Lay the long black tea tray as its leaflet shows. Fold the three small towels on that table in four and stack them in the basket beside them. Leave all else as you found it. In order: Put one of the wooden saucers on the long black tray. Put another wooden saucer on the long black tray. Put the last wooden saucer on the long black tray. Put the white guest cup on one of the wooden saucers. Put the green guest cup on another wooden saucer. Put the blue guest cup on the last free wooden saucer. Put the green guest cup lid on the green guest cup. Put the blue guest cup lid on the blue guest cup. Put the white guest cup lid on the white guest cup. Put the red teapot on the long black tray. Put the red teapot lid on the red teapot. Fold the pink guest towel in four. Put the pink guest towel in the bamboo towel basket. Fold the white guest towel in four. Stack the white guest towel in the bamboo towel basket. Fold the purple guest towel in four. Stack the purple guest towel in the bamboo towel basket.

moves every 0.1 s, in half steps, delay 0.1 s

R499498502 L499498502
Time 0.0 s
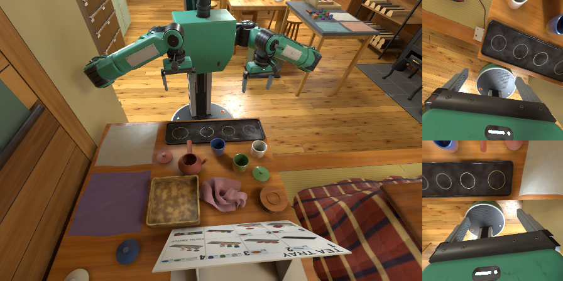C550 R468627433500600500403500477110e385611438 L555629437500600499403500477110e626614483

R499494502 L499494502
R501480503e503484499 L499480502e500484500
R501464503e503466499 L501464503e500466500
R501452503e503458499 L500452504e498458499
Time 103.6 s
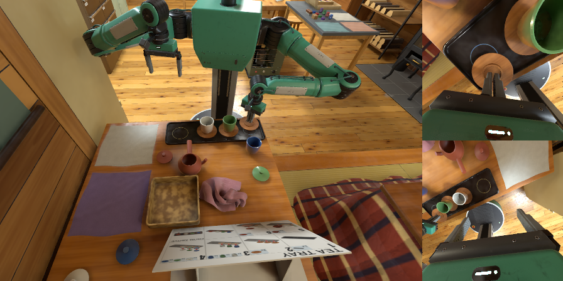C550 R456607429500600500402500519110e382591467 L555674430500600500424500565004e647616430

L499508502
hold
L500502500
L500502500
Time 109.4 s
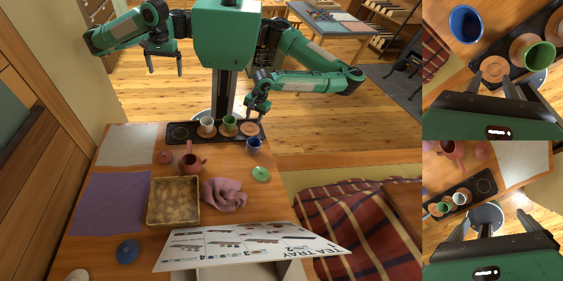C550 R456607429500600500402500519110e382591467 L554657413500600500424500565051e645608426

L498484441
L497490438500500500519e488486488
L498496441e484492488
L498500445e486498488
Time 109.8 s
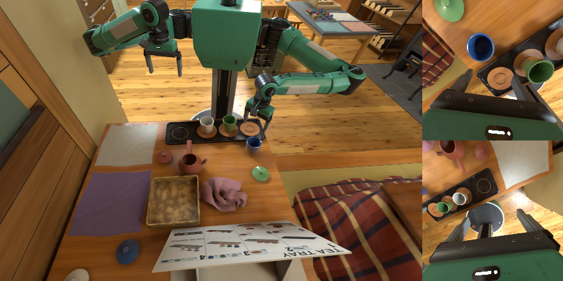C550 R456607429500600500402500519110e382591467 L553655400500600501424499565090e642606424

L497508452
L496512458
L497514465
L500514473
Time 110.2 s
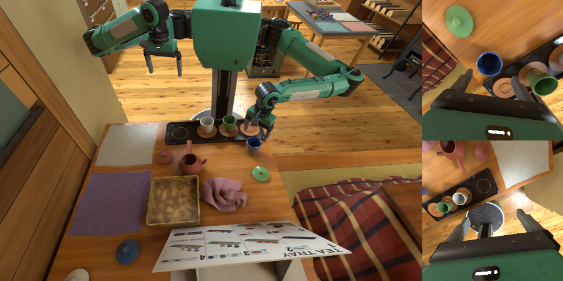C550 R456607429500600500402500519110e382591467 L553657390500600501424499565090e639607422

L500510482
L498504490
L499500497
hold
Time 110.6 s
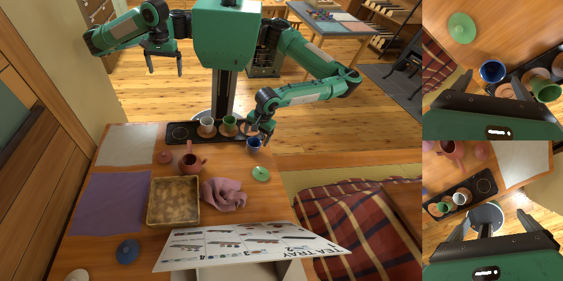C550 R456607429500600500402500519110e382591467 L553659387500600500424500565090e638607421

L502498501
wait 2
L499504502
L499510502
L499518502
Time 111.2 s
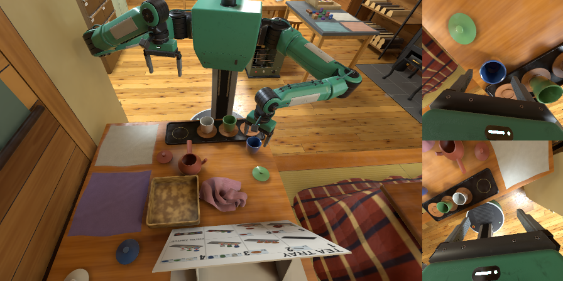C550 R456607429500600500402500519110e382591467 L553660387500600500424500565090e638608421

L501524503
L501526503
L501526503
L499524502
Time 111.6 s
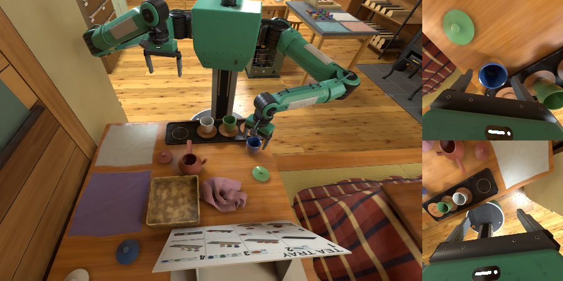C550 R456607429500600500402500519110e382591467 L553666387500600500424500565090e638611422

L499524502
L499524502
L500524500497502501500
L500516500
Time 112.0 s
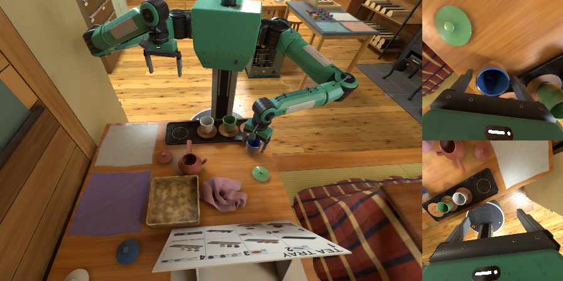C550 R456607429500600500402500519110e382591467 L552671386500600500425500566090e638613422

L501510503500500500500
hold
hold
hold
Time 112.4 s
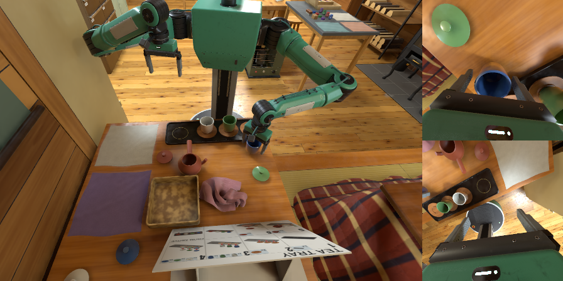C550 R456607429500600500402500519110e382591467 L552673387500600500425500566090e638614422

L499498502500500500460
L499498502500500500460
L499498502498500499460
L502498501498500499473
hold
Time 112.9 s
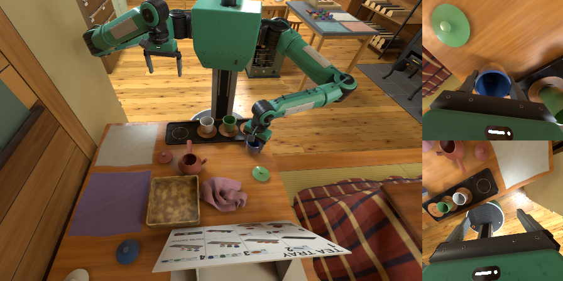C550 R456607429500600500402500519110e382591467 L552673387500600499425501566066e638614422

hold
L499498502
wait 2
L501494503
L501490503
L499484502
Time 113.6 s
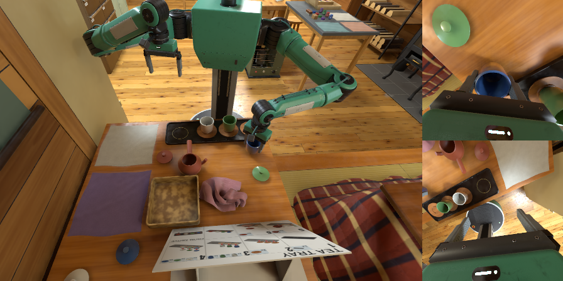C550 R456607429500600500402500519110e382591467 L552673387500600499425501566066e638613422

L499478502
L500474500
L502472501
L501472503
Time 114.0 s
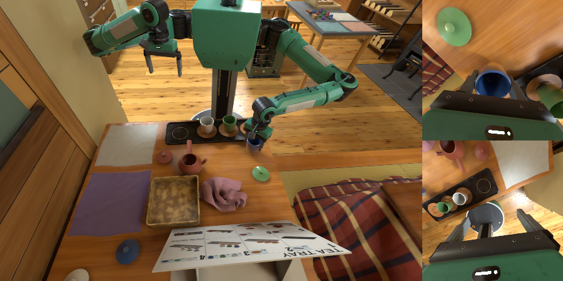C550 R456607429500600500402500519110e382591467 L552668387500600499425501566066e638612422

L499472502e500482496
L500474504
L501476507
L500480513
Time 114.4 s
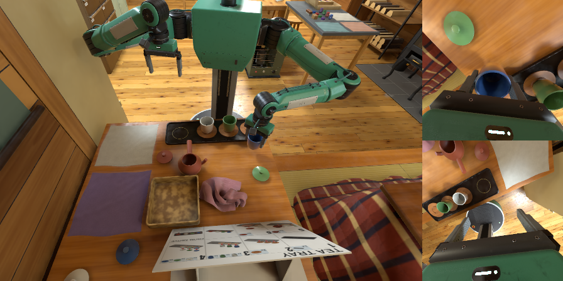C550 R456607429500600500402500519110e382591467 L552663387500600499425501566066e639609421

L500484518
L501490521
L500494518
L500498513
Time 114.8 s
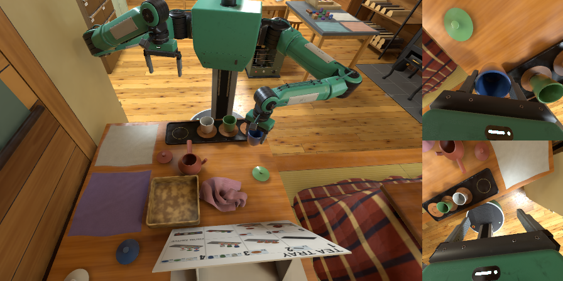C550 R456607429500600500402500519110e382591467 L552660391500600499425501566066e640608422

L500498509
L499498506
hold
L501498503
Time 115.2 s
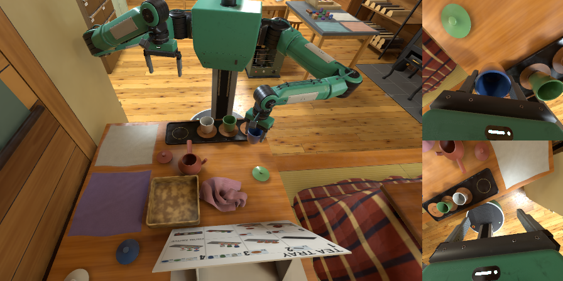C550 R456607429500600500402500519110e382591467 L552660392500600499425501566066e640608422

hold
L501498503
L501498507
L500498513
L502496523
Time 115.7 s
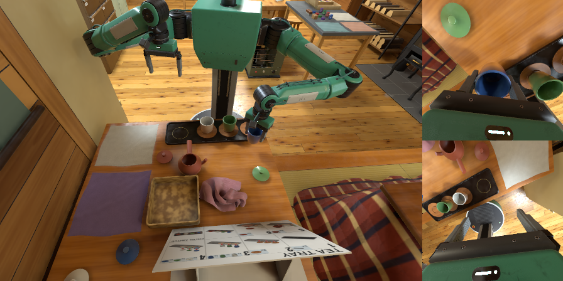C550 R456607429500600500402500519110e382591467 L552661393500600499425501566066e640608423

L504496533
L503498539502500501500
L505498540
L505498540
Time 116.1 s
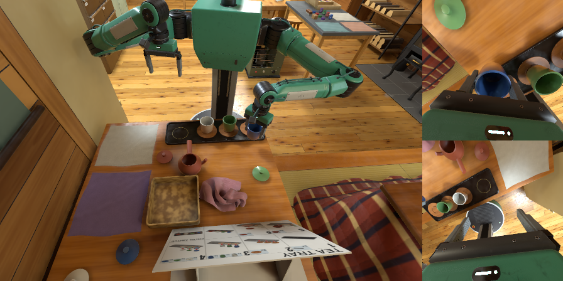C550 R456607429500600500402500519110e382591467 L553660400500600500425500566066e643609424

L503498539
L502498541
L504496542
L505496540
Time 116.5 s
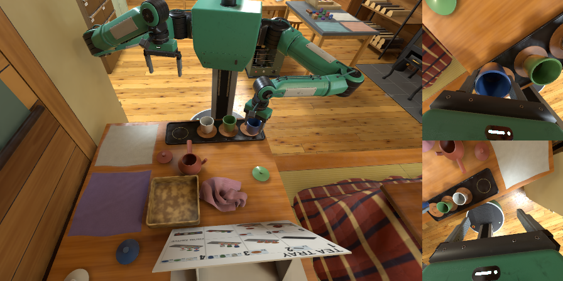C550 R456607429500600500402500519110e382591467 L554661408500600500425500566066e645609426

L503498539
L503500539
L503500539e503498504
L503506530e501498503
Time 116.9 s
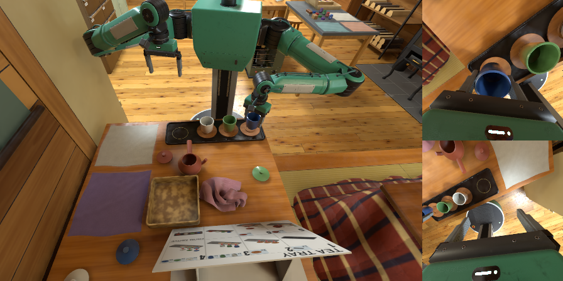C550 R456607429500600500402500519110e382591467 L554661417500600500425500566066e646610427

L503512521
L500516513
L499514506
L499510502
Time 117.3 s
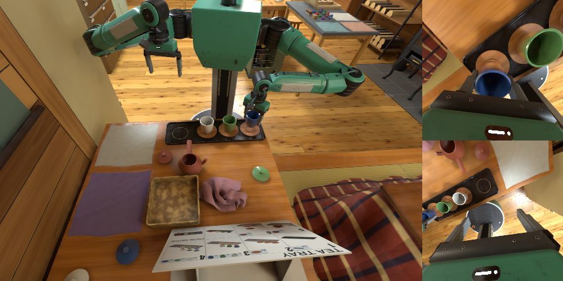C550 R456607429500600500402500519110e382591467 L554664421500600500425500566066e647611428

L501504503500498500500
L501500503
hold
hold
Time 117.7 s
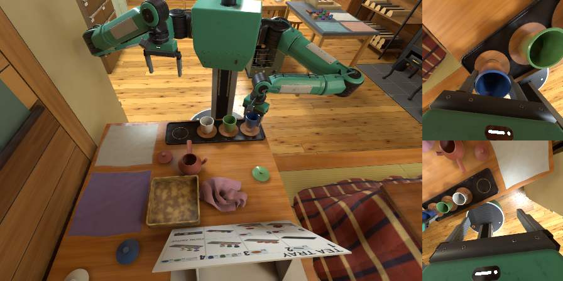C550 R456607429500600500402500519110e382591467 L555665421500600500424500565066e647611428

L499500502
L499502502
L500506500
L500508500
L501508503
